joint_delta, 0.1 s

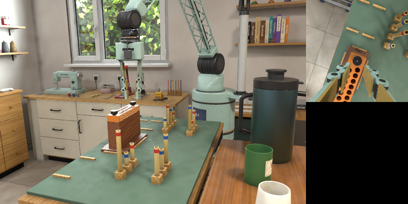R joints -14 30 104 0 46 146, 741 175 233, 0 0 -100, -74 67 0, 40. Torso joints 175. Base. Camera 1356 1271 453, -55 -81 -20, -83 56 -3

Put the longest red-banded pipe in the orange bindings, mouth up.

R483520457507521327490 B500500500
